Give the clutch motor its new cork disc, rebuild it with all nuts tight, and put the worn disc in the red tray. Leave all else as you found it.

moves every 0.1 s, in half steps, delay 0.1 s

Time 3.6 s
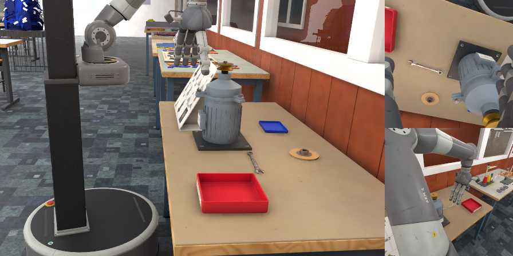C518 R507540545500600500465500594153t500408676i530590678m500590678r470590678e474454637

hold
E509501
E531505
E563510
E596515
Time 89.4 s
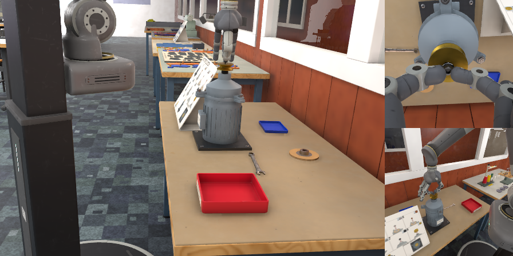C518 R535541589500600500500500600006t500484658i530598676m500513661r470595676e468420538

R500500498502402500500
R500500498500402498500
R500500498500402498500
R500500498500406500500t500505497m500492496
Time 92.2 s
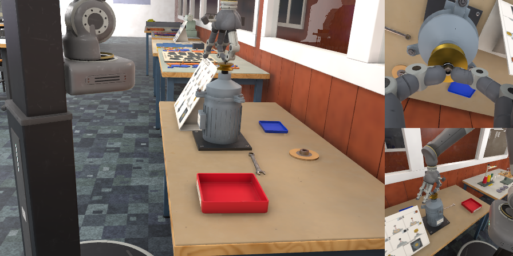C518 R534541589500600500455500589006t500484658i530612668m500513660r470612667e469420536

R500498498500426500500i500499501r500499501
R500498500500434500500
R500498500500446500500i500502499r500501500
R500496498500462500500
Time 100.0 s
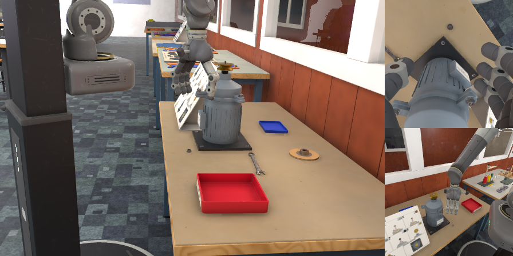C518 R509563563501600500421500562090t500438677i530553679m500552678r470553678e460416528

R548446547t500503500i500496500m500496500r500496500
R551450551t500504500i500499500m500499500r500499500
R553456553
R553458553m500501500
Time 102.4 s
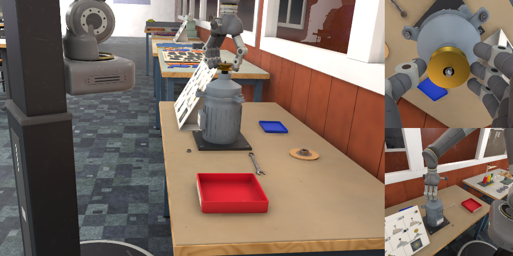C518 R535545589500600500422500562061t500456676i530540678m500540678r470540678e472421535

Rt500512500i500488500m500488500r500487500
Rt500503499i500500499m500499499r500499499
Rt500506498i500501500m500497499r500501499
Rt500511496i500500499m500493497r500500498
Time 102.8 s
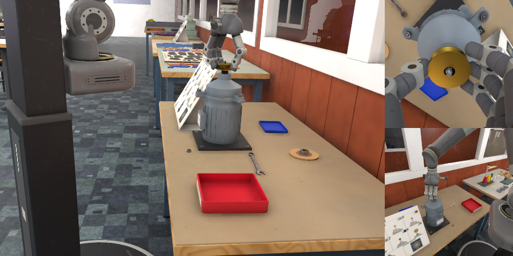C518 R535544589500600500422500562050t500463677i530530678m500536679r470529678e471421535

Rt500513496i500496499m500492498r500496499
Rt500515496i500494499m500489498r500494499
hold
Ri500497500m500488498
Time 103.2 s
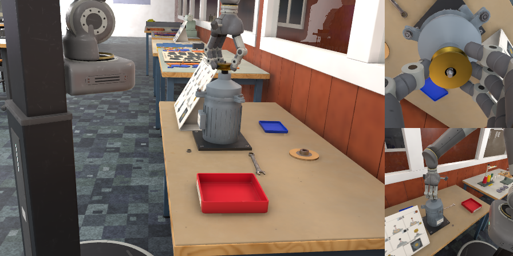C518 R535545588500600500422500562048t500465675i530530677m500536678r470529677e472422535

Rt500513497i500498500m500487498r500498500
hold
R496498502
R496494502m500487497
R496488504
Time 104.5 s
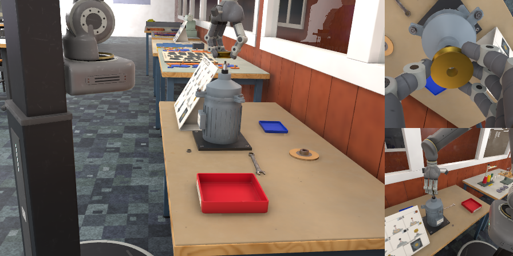C518 R535534589500600500422500562048t500467675i530525677m500538679r470525677e467419533

R508490499t500511497i500500499m500486497
R518484498t500508498i500501500m500488497r500500499
R537490495500502500500t500507499i500502501m500489498r500501500
R553502493500504500500t500506499i500502501
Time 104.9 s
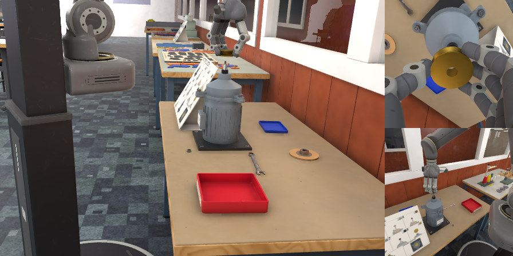C518 R538532588500600500422500562048t500467675i530526677m500538679r470525677e468419533

R573516491500506500500t500505499i500502500m500489498r500502500
R586528488500506500500t500504499i500502500m500490498
R592536487502506500500r500502500
R589540488502506498500t500504499
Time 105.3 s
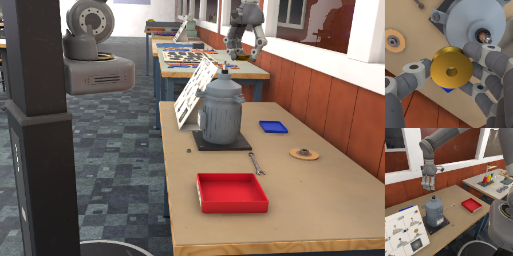C518 R554536586499600500425499566049t500466676i530528677m500538679r470527677e478425535

R583548490500508498500
R577558491500508498500t500504500r500501501
R569570492500508498500
R557578491500508498500i500501500
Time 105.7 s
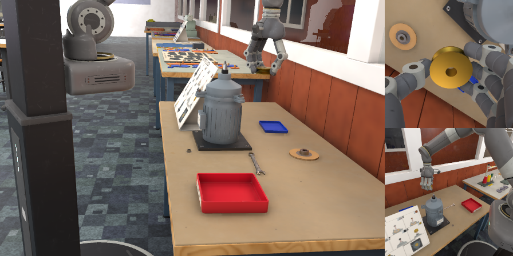C518 R573548584499600500428499570049t500465676i530529677m500537678r470528677e494436539

R541586494500508498500
R528592497502508498500
R516596498502508498500
R506598499500506498500
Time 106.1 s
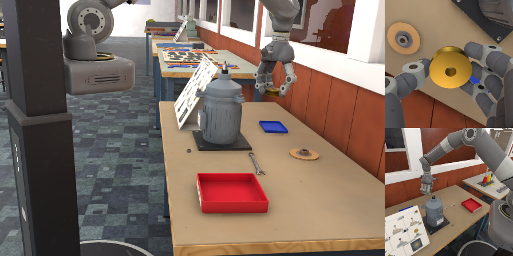C518 R581568582499600500433499574049t500465676i530529677m500537678r470529678e505449541

R500600502500506498500m500492499
R498598504500508498500
R498598502500508498500
R498596502502506498500
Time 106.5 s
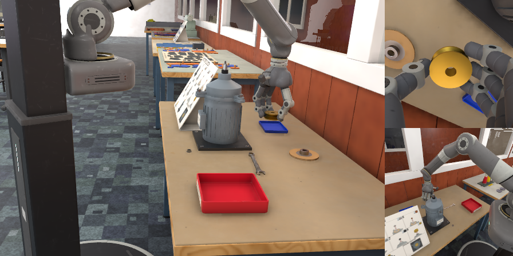C518 R582588583499600500437500577049t500465676i530529677m500537679r470528678e512460545

R498590500502504498500
R500578500500504498500e516548518
R500560500
R498542502
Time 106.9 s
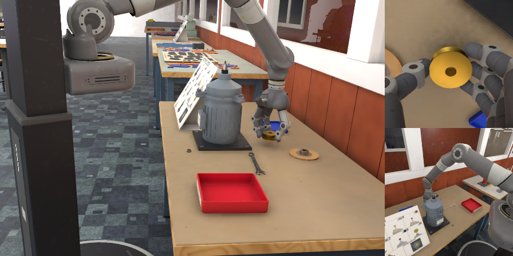C518 R581610583499600500440500580049t500465676i530529677m500537679r470528678e517472548

R500526500
R500516500t500503499m500494499
R498508500t500501500m500498500
R498506500t500499500i500501500m500501500r500501500
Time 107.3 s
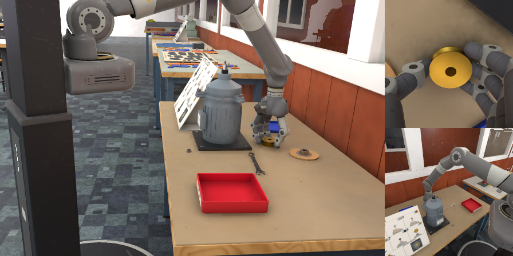C518 R582614583500600500440500580049t500465676i530529677m500537679r470528678e519477549

Rt500498500i500503500m500503500r500503500
Rt500496500i500504500m500504500r500504500
Rt500495500i500505500m500505500r500505500
Rt500486500i500513500m500514500r500514500
Rt500480499i500517500m500521499r500518500
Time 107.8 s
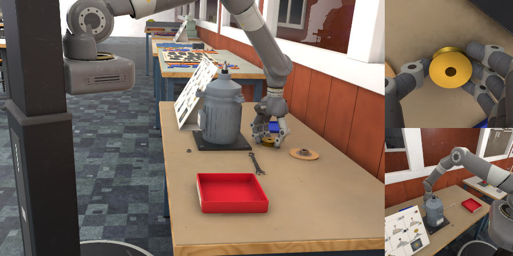C518 R582615583500600500440500580052t500463676i530532677m500538678r470531678e519477549

Rt500479499i500515501m500521499
Rm500518499r500510500
Rt500497500m500509500r500507501
Rt500504500i500505500m500495500r500505500
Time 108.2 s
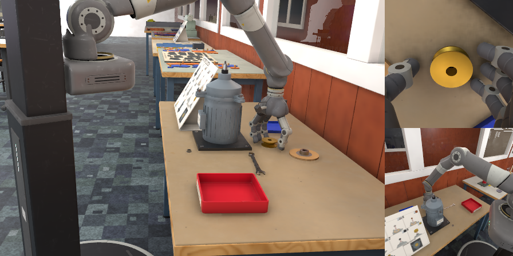C518 R582615583500600500440500580093t500443676i530547678m500559677r470548678e519477549

Ri500505500m500489501r500504500
Ri500505500r500504500
Rm500494500
Rm500496500
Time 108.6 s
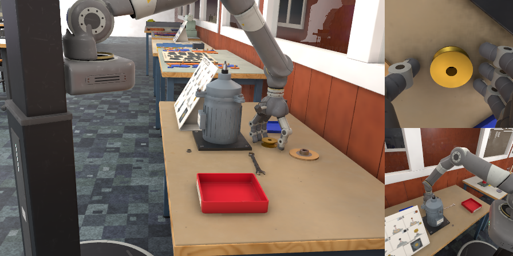C518 R582615583500600501440499580085t500446676i530550678m500554678r470552678e519477548

Ri500502501m500496500r500501500
Rm500497500
Rr500499500
Rr500498500
Rm500501500
R498500500i500501500r500498500
R498480500
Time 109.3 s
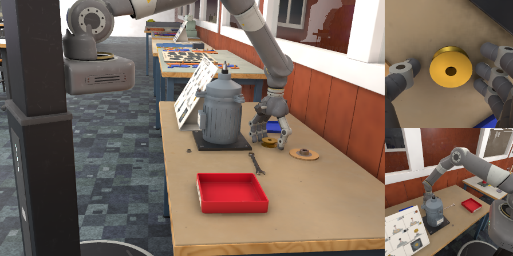C518 R582615583500600501440499580080t500447676i530552678m500550678r470552678e519477548

R498456500
R498434500i500499500
R500430500i500498500
R500456500
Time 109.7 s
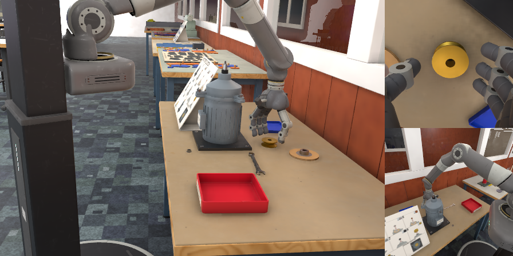C518 R581606583500600500440500580081t500447676i530552678m500550678r470551678e516471548

hold
hold
hold
hold
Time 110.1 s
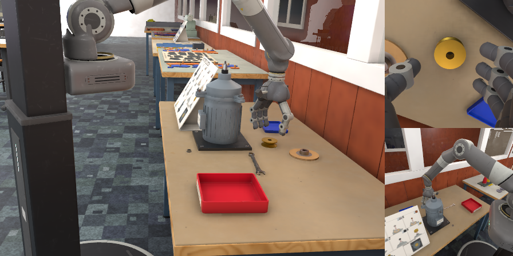C518 R581601583500600500440500580081t500447676i530551678m500551678r470551678e515467547

Rt500495502i500510501m500506502r500510501
Rt500483504i500531500m500519503r500531500
Rt500472503i500551493m500531502r500559489
Rt500469500i500555484m500531499r500552486
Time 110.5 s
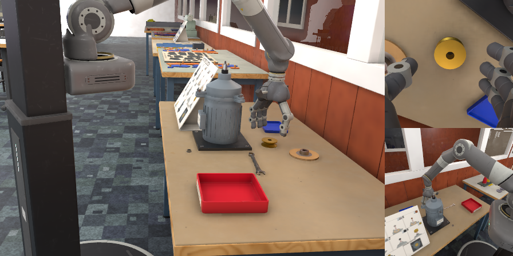C518 R581601583500600500440500580093t500442677i530561680m500557680r470561679e515467547

Ri500539484m500523497r500538483
Ri500523486r500521486
Rt500490497i500513489r500514490
Rt500495498i500506494
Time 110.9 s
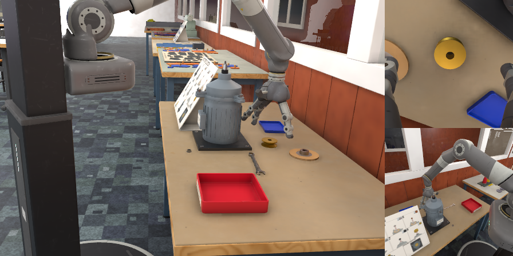C518 R581601583500600500440500580153t500412678i530619662m500590678r470619661e515467547

R500498500t500501499i500506494m500496500
R500488500t500511500m500488500
R500478500t500511500
R500472500t500510499m500490499
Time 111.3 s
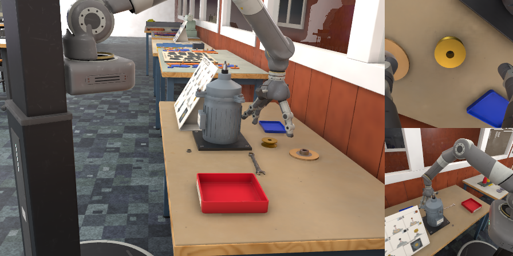C518 R581600583500600500440500580150t500412677i530619662m500585679r470625657e515467547

R500468500t500508499m500490499
R500460500t500507499m500489499
R500454500t500506500m500488500
R500450500t500507499m500487500
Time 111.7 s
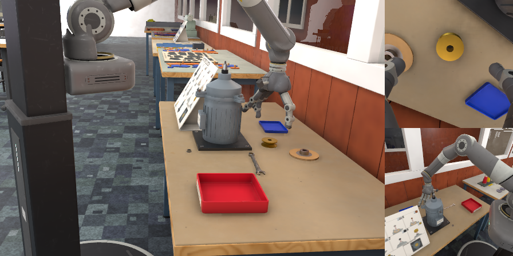C518 R581591583500600500440500580122t500425676i530619662m500569678r470625657e513462546

R500448500t500507500m500487501
R500446500500502500500t500508499m500487500
R500448498t500508500m500488500
R500448500t500509500m500488496
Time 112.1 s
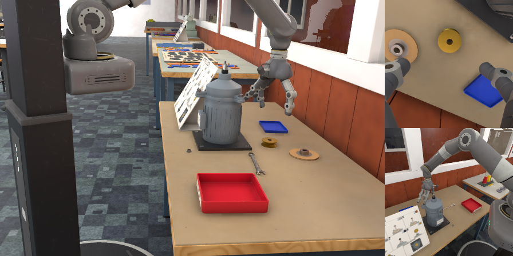C518 R581579583501600501440500580099t500432676i530619662m500554678r470625657e509455544

R498448502t500509500m500488491
R496448504t500510500m500487484
R491448505t500510500m500488486
R487450509t500510500m500489491
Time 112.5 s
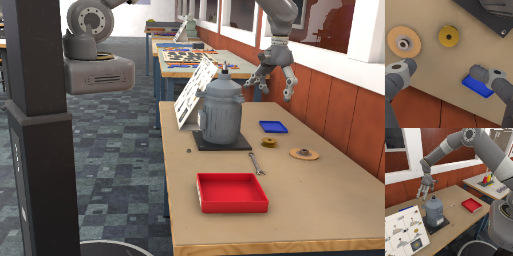C518 R581567583501600500440500580072t500442676i530619662m500537666r470625657e505450543

R485452513t500511496m500490497
R481456514t500512490m500497499
R476458516t500512486m500496499
R472460519t500512485
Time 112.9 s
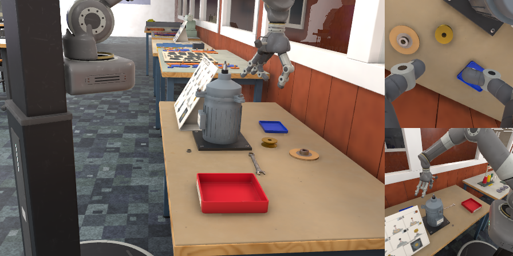C518 R577557586501600500440500580049t500456670i530619662m500528660r470625657e500444542

R468464519500500502500t500511490
R464468519t500508495
R462470518t500506499
R456476518t500494505m500498500
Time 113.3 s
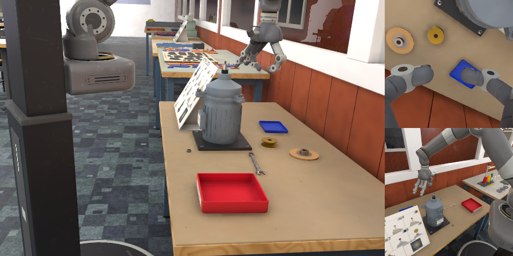C518 R571550590500600501441500580036t500468657i530619662m500526660r470625657e494438543

R454478516t500499501i500504497m500494498r500498502
R453482512t500503499i500505496m500500501r500500499
R451484507t500506498i500505496m500501501
R449486503i500503497m500503501r500501499
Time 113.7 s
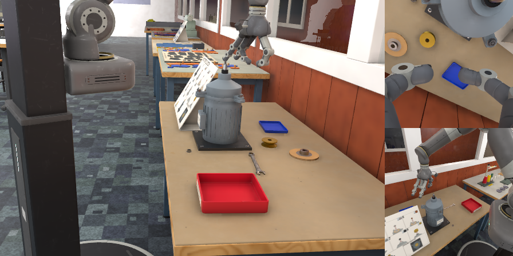C518 R559545593500600501440500580032t500468659i530622659m500523660r470623659e487432542

R450486501r500505496
R450488497r500505496
R450488493r500502498
R451488491
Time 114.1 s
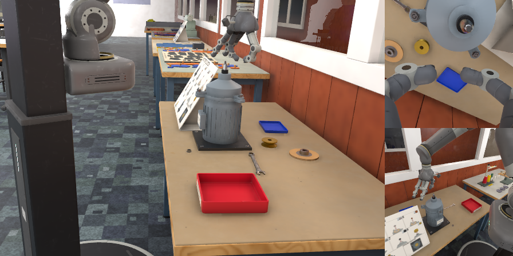C518 R548542593500600501441500580031t500472658i530624657m500526660r470625656e480427540

R455488490r500500499
R461490488
R467492487r500504496
R473494489
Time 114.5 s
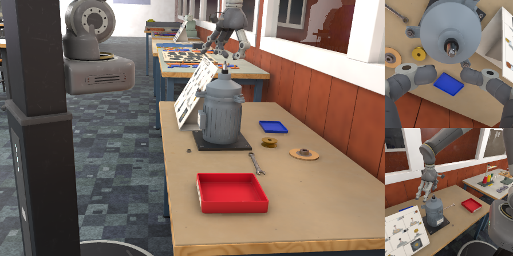C518 R538539591500600501440500580031t500472658i530624657m500526660r470620661e472422537

R479494492r500505496
R488496495r500505496
hold
Rr500501499
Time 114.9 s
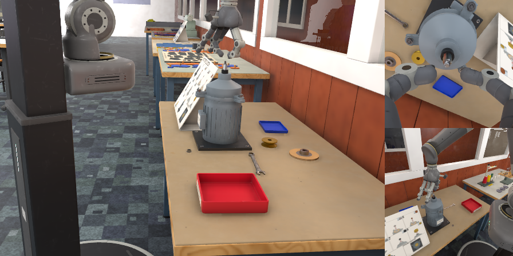C518 R534538589500600501440500580031t500472658i530624657m500526660r470624657e468420535

hold
R500504500
R500524500
R500544500
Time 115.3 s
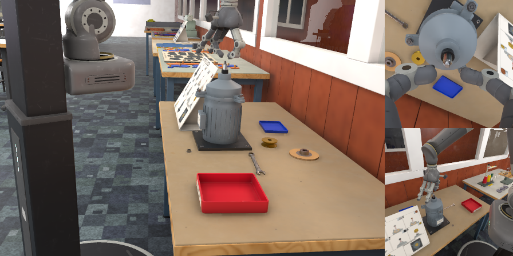C518 R534539589500600501441499580031t500472658i530624657m500526660r470624658e468420535

R502550500
R500546498
R498536498
R500524500
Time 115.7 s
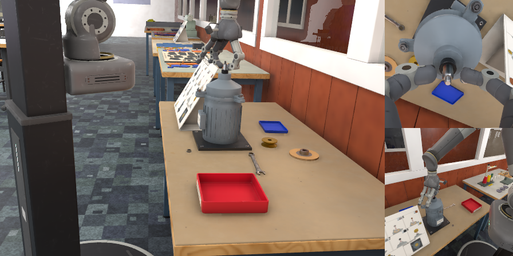C518 R535549589499600500441500580031t500472658i530624657m500526660r470623658e473422537

R500510500
hold
hold
R500500500t500504500m500496500
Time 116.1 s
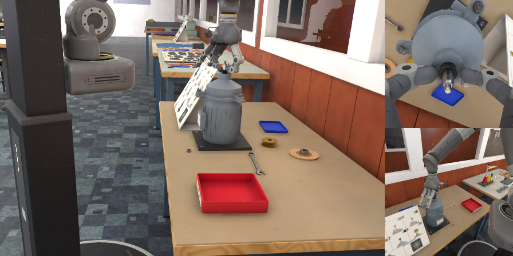C518 R535552589500600500441500580031t500472658i530624657m500526660r470623658e474423538

Rt500511500m500489500
Rt500502499i500499501m500497499r500501499
Rt500501500i500501500m500498500
Rt500499498i500500501m500497498
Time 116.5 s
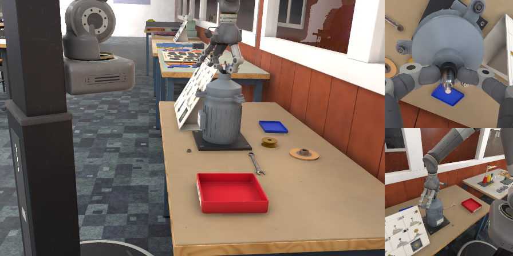C518 R535552589500600500441499580021t500476658i530624657m500521660r470623659e474423538

Rt500503498i500495504m500492497r500498501
Rt500506497i500492507m500488495r500494505
Rt500506497i500492506r500492507
Rt500507497i500492506m500490495r500493505
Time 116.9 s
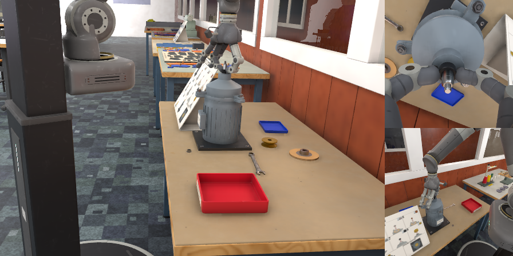C518 R535552589500600500441499580019t500476657i530620661m500518659r470617664e474423538

Rt500507497i500492506r500494504
Ri500492505m500490496r500495503
Ri500492505r500493504
Ri500492505r500493504
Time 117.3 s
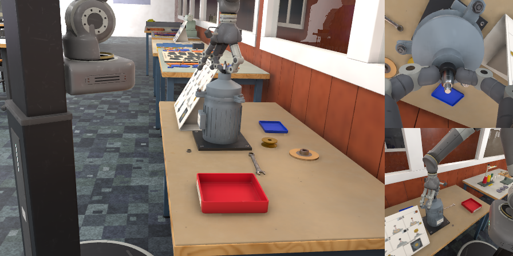C518 R535552589500600500440499580018t500477657i530609669m500518659r470609669e474423538

Ri500492505m500489495r500493504
R500496500i500492505r500493504
R500490500
R500482500
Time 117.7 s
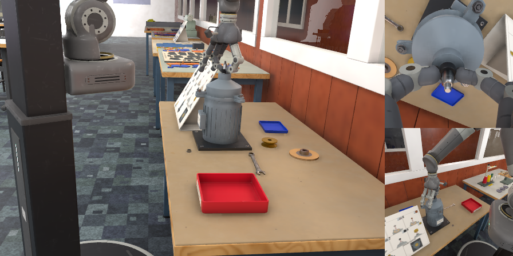C518 R535552589500600500440499580018t500477657i530600674m500518660r470601674e474423538

R500474500
R500464500
R500458500
R500456500
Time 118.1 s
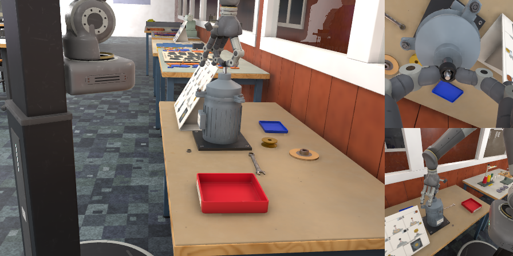C518 R535545589500600501441499580018t500477657i530598675m500518660r470599675e471422537

R500460500
R500476500
hold
hold
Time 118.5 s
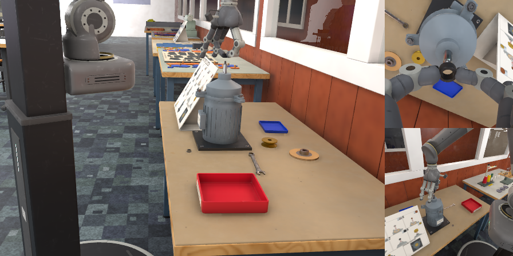C518 R534538589500600501441499580018t500477657i530598675m500518660r470599675e468420535

hold
hold
R508490501t500505499i500500499m500491496r500498500
R520484504t500503499m500493497
R537494510m500494497r500498501
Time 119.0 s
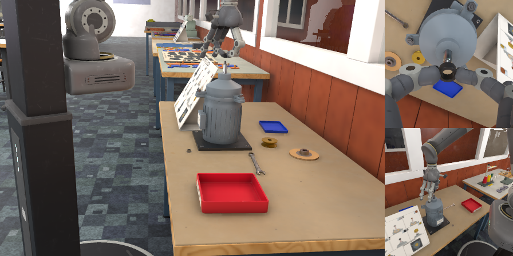C518 R535538589500600500440499580018t500477657i530598675m500518660r470599675e468420535

R555508515t500502499i500498501m500496498e536524525
R570522521i500501500r500501499
R580534524t500502500i500503498r500504498
R586540524i500506497m500497499r500507496
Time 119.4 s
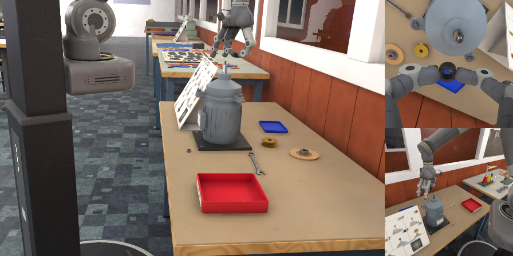C518 R547538592499600500440499580019t500476658i530597675m500518660r470597676e476425540

R588544522500500498500t500502500i500507496r500508496
R586548522i500507496r500507496
R582552522t500502499i500506496r500506496
R578562522i500506497r500505497
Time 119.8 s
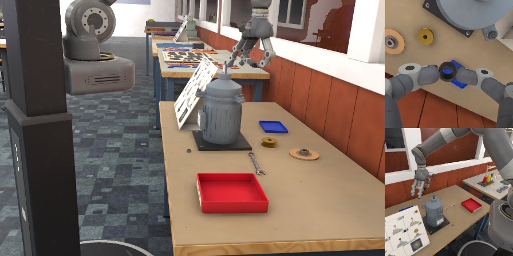C518 R566548598499600500441500580020t500476658i530604671m500519660r470605671e492438547

R569570519i500504497r500504497
R557580515i500503498r500504498
R545588512i500502499
R531596507i500502499r500502499
